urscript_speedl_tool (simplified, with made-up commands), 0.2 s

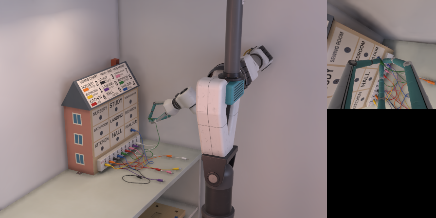R -65 824 2217, -61 57 55, 43 82 -38, 8, tips 0 -11 198, 9 5 199, -9 5 199. Base. Camera 1011, 0 33 94, 100 1 0

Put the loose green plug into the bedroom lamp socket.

speedl(in_tool([-0.037, -0.054, 0.077, 0.22, -0.01, -1.17]), a=5)
rq_move(255)
set_thumb([0.000, 0.000, 0.000])
set_index([0.000, 0.000, 0.000])
set_middle([0.000, 0.000, 0.000])
set_base([0.000, 0.000, 0.00])
